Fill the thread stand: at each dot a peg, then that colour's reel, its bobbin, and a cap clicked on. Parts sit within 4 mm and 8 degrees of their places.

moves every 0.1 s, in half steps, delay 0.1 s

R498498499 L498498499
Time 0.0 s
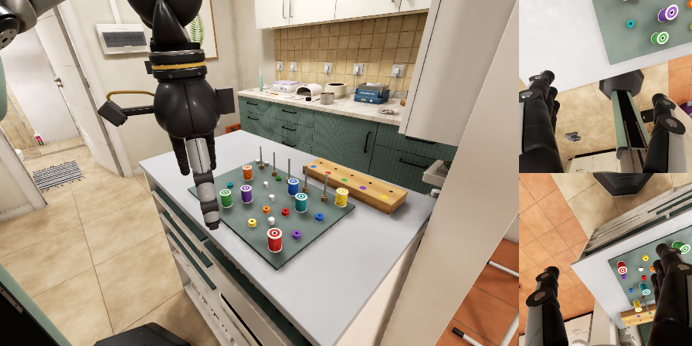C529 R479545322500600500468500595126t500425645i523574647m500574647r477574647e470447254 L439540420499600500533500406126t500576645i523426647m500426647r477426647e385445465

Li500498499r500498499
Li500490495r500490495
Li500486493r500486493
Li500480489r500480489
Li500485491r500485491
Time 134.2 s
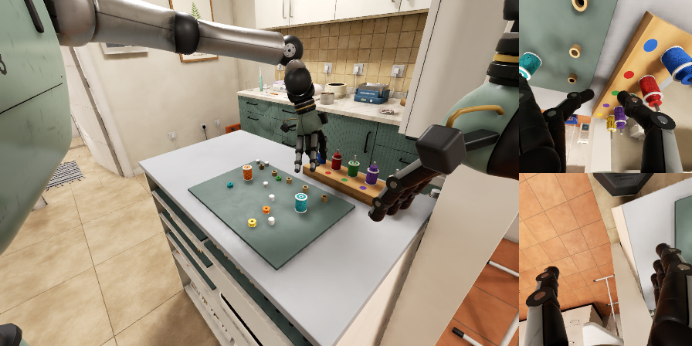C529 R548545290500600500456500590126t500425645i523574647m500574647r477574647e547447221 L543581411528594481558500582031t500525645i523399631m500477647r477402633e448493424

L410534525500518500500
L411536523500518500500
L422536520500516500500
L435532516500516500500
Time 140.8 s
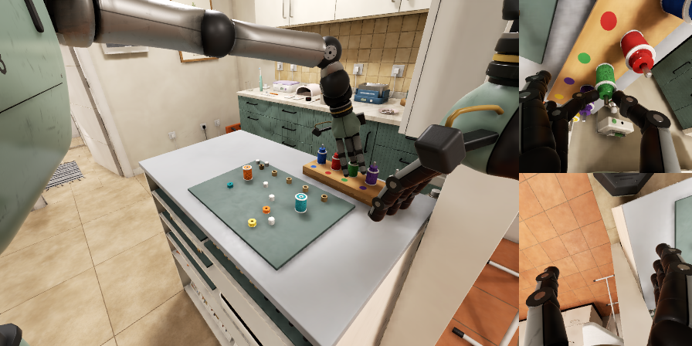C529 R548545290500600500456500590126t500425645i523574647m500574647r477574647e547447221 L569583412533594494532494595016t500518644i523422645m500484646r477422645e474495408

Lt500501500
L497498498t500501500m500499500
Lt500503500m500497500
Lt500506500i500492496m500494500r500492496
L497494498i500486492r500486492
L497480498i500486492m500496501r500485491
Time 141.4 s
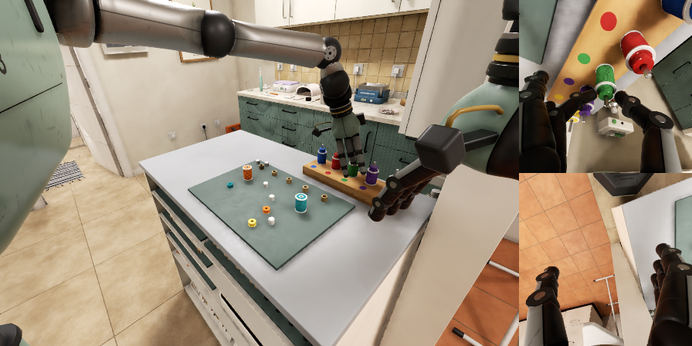C529 R548545290500600500456500590126t500425645i523574647m500574647r477574647e547447221 L569583412533594494532494595025t500523645i523417643m500480646r477418644e474495408

L497460498500502500500i500487491r500487491
L493440496500508500500i500490492r500488491
L477438487498512499500i500492493r500491493
L444460468497514501500i500494495e453480538
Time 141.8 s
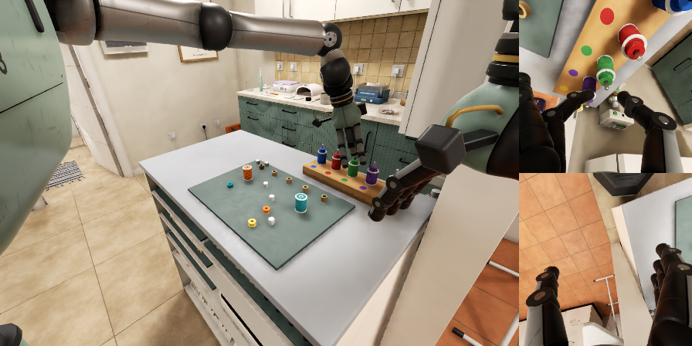C529 R548545290500600500456500590126t500425645i523574647m500574647r477574647e547447221 L569573412533594493536494593031t500525645i523402633m500477647r477402633e472491410

L417494452497516501500e434494547
L405512445497516501500r500499499e424510544
L403524444497516501500r500499499
L409528446497516501500
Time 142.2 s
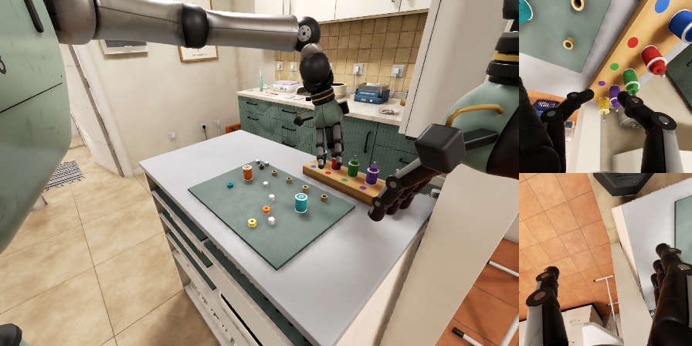C529 R548545290500600500456500590126t500425645i523574647m500574647r477574647e547447221 L551572402532594488546496589031t500525645i523397629m500477647r477398630e458489420

L410530444499516502500
L410530444499516502500
L407530445496516502500
L407530445496516502500
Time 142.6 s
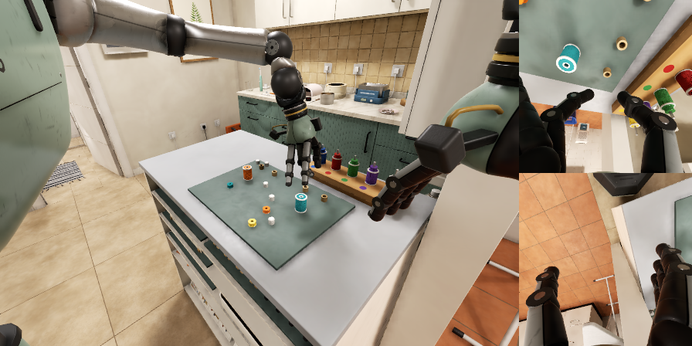C529 R548545290500600500456500590126t500425645i523574647m500574647r477574647e547447221 L532579391530594484556497583031t500525645i523397629m500477647r477398629e444493426

L407530445497516501500e450508511
L409530446497514501500
L411528447497514501500
L409530446499516502500
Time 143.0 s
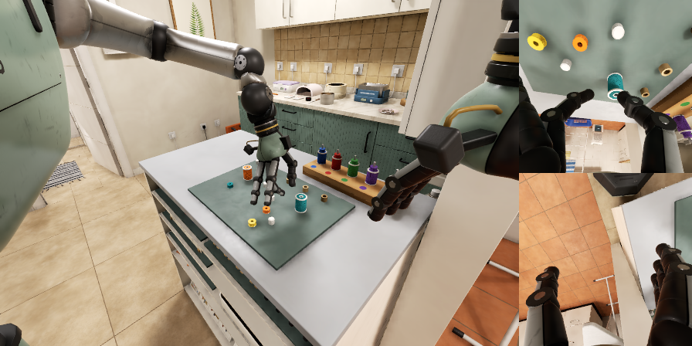C529 R548545290500600500456500590126t500425645i523574647m500574647r477574647e547447221 L514585380527594479564498577031t500525645i523397629m500477647r477398629e432496429

L412532448499516502500
L424532452497516501500
L442530465497514501500
L458528476499508502500
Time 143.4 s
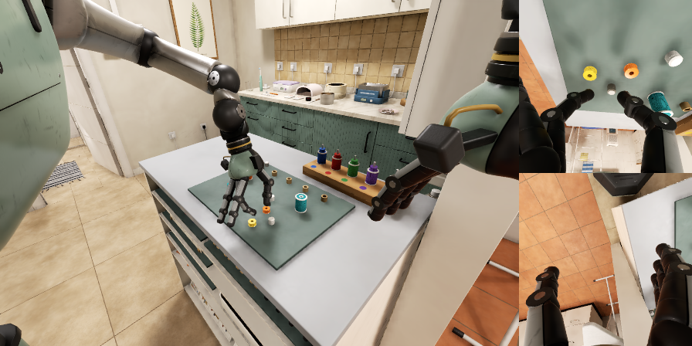C529 R548545290500600500456500590126t500425645i523574647m500574647r477574647e547447221 L494593369524594475573500568031t500525645i523397629m500477647r477397629e422499429

L477520484499504502500
L491510492
hold
hold
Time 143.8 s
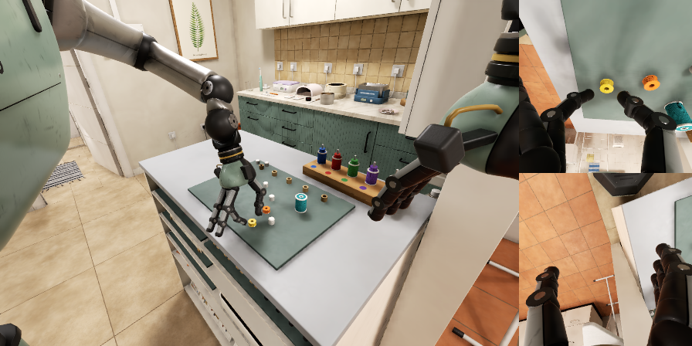C529 R548545290500600500456500590126t500425645i523574647m500574647r477574647e547447221 L490596366522594473575501566031t500525645i523397629m500477647r477397629e420501429

hold
L500504500
L501512498t500499500m500502500
L501514498t500495500m500505500
L501512498t500492500m500509500
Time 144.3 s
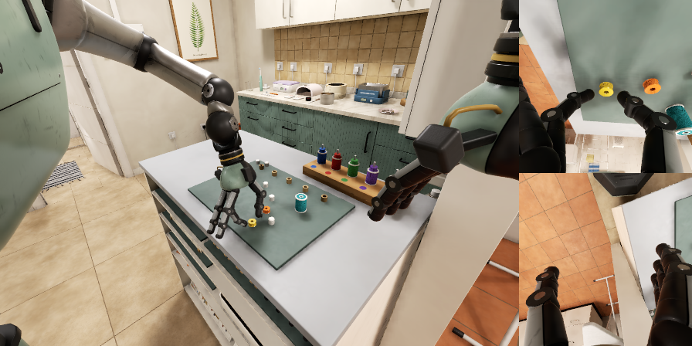C529 R548545290500600500456500590126t500425645i523574647m500574647r477574647e547447221 L490598366522594473575501566030t500525645i523397629m500477647r477397629e420502429

L498506499t500489500m500507500
L497502498t500496500m500505500
Lt500501500m500501499
Lt500498499i500501501m500507497r500501501
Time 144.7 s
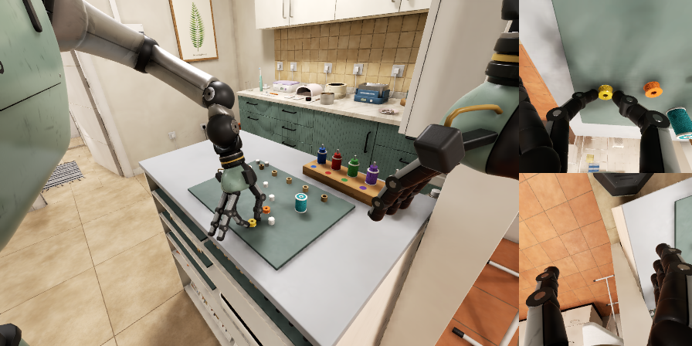C529 R548545290500600500456500590126t500425645i523574647m500574647r477574647e547447221 L490600366522594473575501566018t500518645i523397629m500483647r477397629e420503429

Lt500494498i500504503m500512496r500506505
Lt500491497i500506505m500514495
L500498500i500506505m500512496r500506505
L498486499t500491497i500506505r500506505e505488503
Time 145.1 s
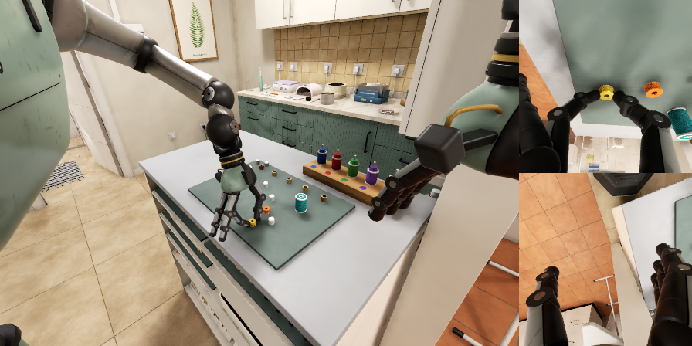C529 R548545290500600500456500590126t500425645i523574647m500574647r477574647e547447221 L490600366522594473575501566015t500519645i523402633m500486646r477402633e420503429

L503470499i500506505r500506505
L525458505500494500500i500507505r500507505
L551454508500488500500
L576460516500486500500
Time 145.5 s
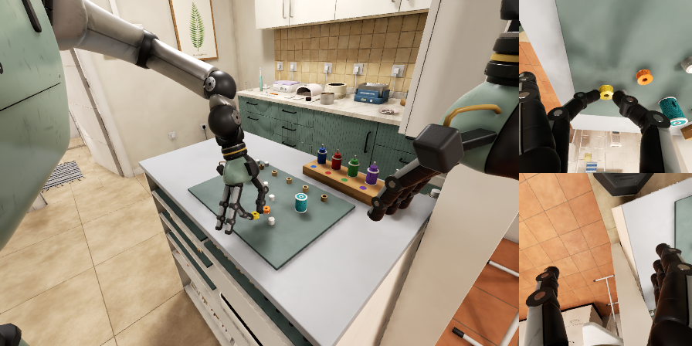C529 R548545290500600500456500590126t500425645i523574647m500574647r477574647e547447221 L494593367523594474573501568015t500518645i523409639m500486646r477409639e421500429

L595466520500486500500i500504502r500504502
L603470522500486500500i500504502r500504502
L604472523502484501500i500504503r500505503
L604472523503484499500i500505503r500505503e580488481
